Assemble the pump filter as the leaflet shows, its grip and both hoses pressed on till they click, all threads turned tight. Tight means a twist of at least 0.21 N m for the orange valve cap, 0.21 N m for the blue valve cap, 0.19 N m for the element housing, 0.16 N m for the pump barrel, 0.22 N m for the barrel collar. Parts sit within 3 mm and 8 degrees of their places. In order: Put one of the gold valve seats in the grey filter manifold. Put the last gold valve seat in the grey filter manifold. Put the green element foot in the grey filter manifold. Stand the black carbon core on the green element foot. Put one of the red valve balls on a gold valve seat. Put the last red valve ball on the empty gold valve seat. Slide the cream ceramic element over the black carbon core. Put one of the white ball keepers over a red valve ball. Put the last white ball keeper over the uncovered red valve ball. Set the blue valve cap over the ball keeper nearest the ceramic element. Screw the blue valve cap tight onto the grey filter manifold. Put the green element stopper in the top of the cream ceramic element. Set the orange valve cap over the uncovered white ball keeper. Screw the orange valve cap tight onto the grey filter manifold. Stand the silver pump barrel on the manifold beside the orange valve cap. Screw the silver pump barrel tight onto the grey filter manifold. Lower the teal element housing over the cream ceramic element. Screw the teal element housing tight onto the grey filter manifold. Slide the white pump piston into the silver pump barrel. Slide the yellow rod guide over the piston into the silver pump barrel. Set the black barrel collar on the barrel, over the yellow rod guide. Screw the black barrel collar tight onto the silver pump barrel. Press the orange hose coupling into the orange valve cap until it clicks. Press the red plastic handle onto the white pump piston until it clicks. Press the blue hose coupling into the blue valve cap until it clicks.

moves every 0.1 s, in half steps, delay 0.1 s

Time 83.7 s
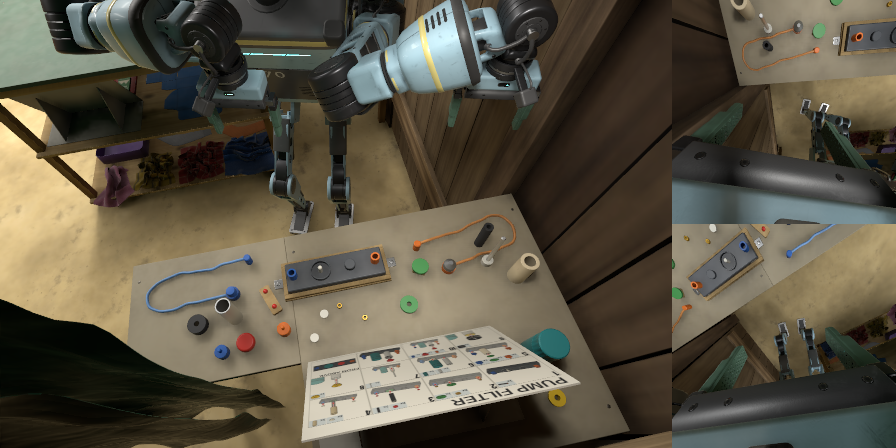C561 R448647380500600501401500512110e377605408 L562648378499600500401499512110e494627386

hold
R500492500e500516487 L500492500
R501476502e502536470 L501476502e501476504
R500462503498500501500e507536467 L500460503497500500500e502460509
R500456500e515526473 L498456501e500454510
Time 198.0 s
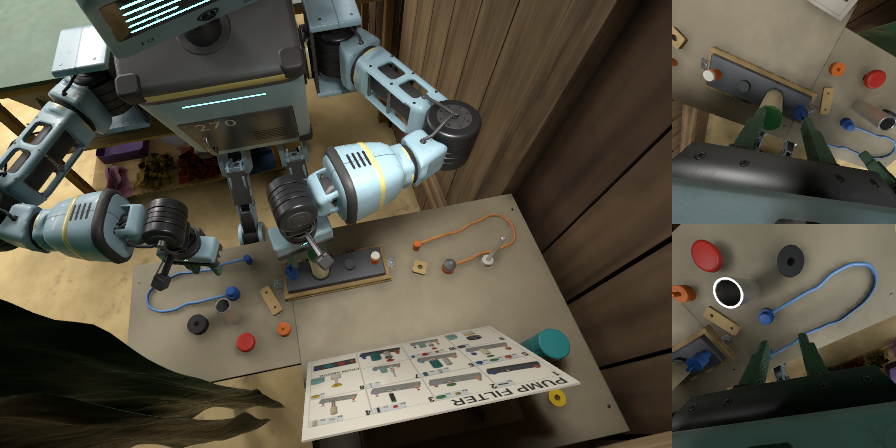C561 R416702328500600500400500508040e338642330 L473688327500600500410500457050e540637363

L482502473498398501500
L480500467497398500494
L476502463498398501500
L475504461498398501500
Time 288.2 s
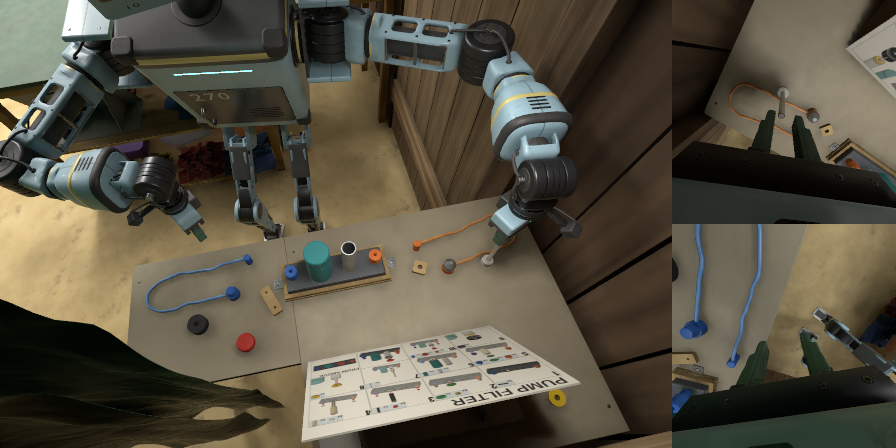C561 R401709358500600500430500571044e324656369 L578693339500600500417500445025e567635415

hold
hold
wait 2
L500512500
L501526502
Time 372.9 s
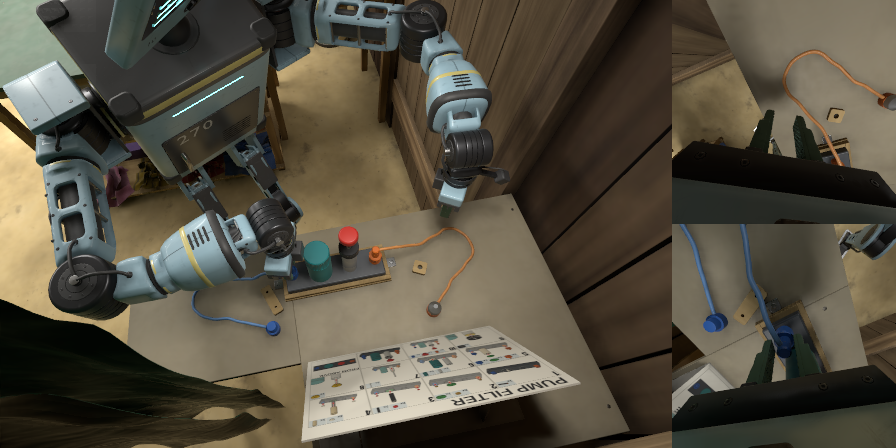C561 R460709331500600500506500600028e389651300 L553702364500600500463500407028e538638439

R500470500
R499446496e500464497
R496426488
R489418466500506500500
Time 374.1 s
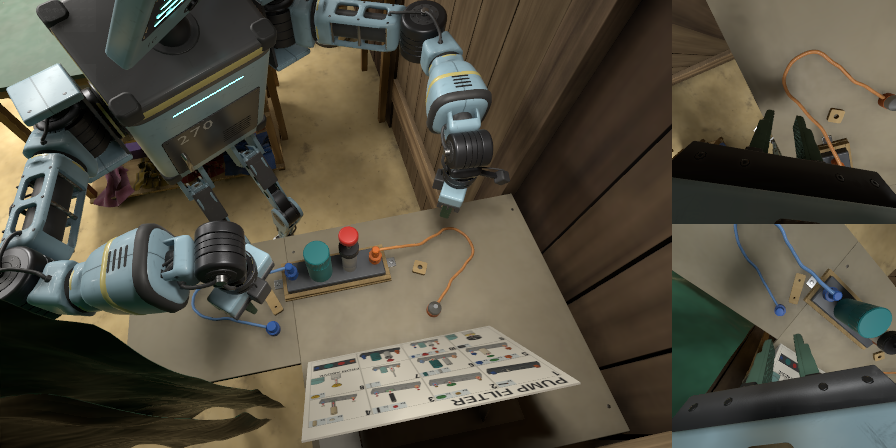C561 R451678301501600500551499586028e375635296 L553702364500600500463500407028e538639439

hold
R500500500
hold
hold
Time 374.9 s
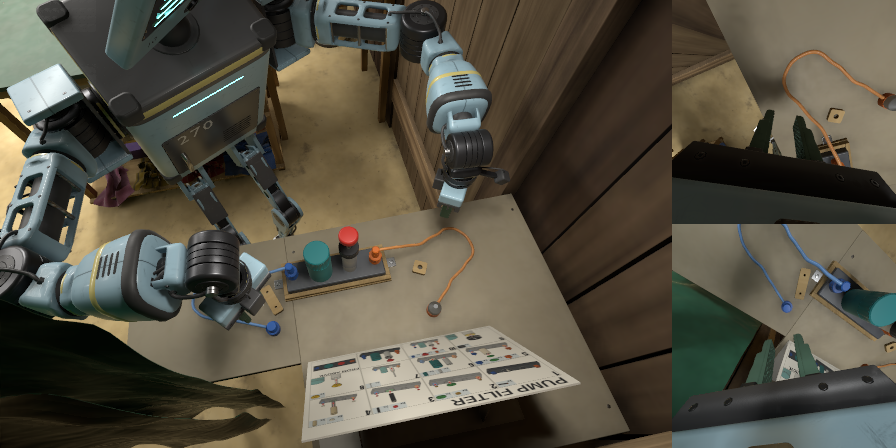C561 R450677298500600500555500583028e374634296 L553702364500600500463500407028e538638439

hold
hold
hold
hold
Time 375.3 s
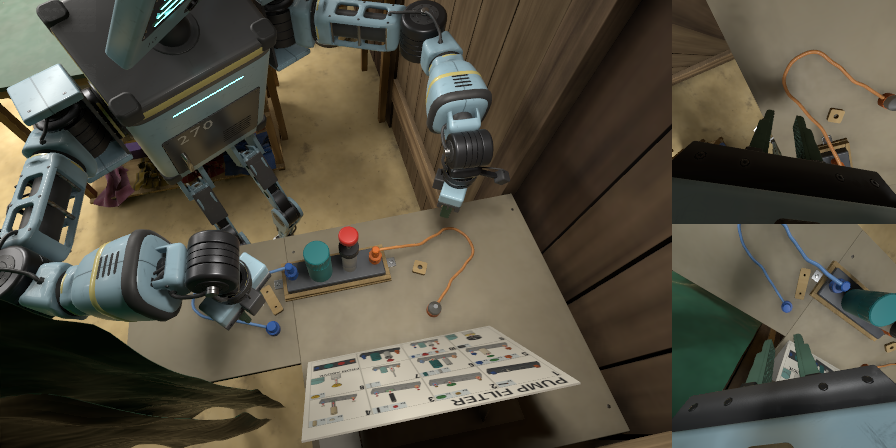C561 R450677298500600500555500583028e374634296 L553702364500600500463500407028e538638439

done
